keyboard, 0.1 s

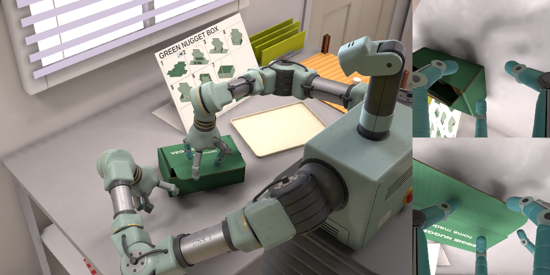R -12 1026 1151, -6 100 7, -97 -4 -25, 77, tips 0 -45 147, 43 24 146, -39 22 146. L -132 1091 1102, 39 82 42, -57 57 -59, 76, tips 0 46 146, 40 -23 146, -40 -23 146. Base. Camera 1164, 0 63 78, 100 0 0

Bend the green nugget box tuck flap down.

R> d3 s3 x1 middle -1 0 1 B 5 0 0.0
